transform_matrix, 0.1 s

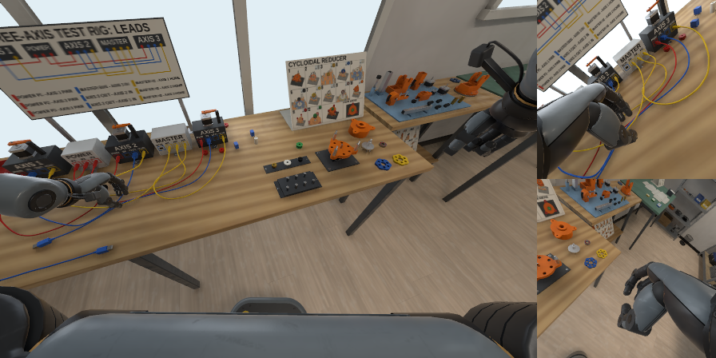R 420 -397 285, -1 24 -97, 41 -88 -23, 6, tips 17 30 107, 25 62 109, 6 44 75, -13 40 66. L 421 464 87, 6 -2 -100, -98 -22 -5, 26, tips 17 -25 123, 25 -68 125, 6 -68 125, -13 -40 67. Base. Camera 125 3 557, 62 0 -78, 1 -100 0
right matrix: 0.912 0.411 -0.009 0.420 0.400 -0.883 0.245 -0.397 0.092 -0.227 -0.970 0.285; gripper: 0.006; thumb: 0.017 0.030 0.107; index: 0.025 0.062 0.109; middle: 0.006 0.044 0.075; ring: -0.013 0.040 0.066
left matrix: 0.215 -0.975 0.056 0.421 -0.976 -0.217 -0.021 0.464 0.032 -0.050 -0.998 0.087; gripper: 0.026; thumb: 0.017 -0.025 0.123; index: 0.025 -0.068 0.125; middle: 0.006 -0.068 0.125; ring: -0.013 -0.040 0.067
base: 0.000 0.000 0.000

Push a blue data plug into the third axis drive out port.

right matrix: 0.912 0.411 -0.009 0.420 0.400 -0.883 0.246 -0.398 0.093 -0.228 -0.969 0.284; thumb: 0.018 0.030 0.108; middle: 0.006 0.044 0.074
left matrix: 0.215 -0.975 0.055 0.421 -0.976 -0.216 -0.020 0.463 0.031 -0.050 -0.998 0.088; index: 0.025 -0.068 0.124; ring: -0.013 -0.040 0.068
base: -0.029 -0.001 0.101
